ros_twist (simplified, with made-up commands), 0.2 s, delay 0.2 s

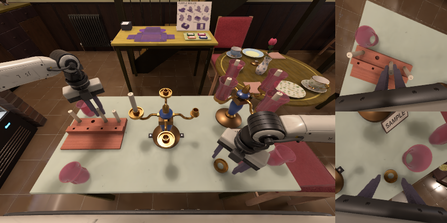R 302 -228 51, 0 0 -100, -70 -71 0, 76. L 522 328 98, 1 0 -100, 50 -86 0, 16. Base. Head 0 50. Camera 147 0 552, 64 0 -77, 0 -100 0

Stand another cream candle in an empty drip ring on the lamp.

right_twist: {linear: {x: 0.000, y: 0.000, z: 0.000}, angular: {x: 0.00, y: 0.00, z: 0.00}}
right_gripper: {position: 0.076}
left_twist: {linear: {x: 0.011, y: -0.074, z: 0.208}, angular: {x: 0.00, y: 0.00, z: 0.00}}
left_gripper: {position: 0.000}
cmd_vel: {linear: {x: 0.000, y: 0.000}, angular: {z: 0.00}}
head: {pan: 0.00, tilt: 0.00}
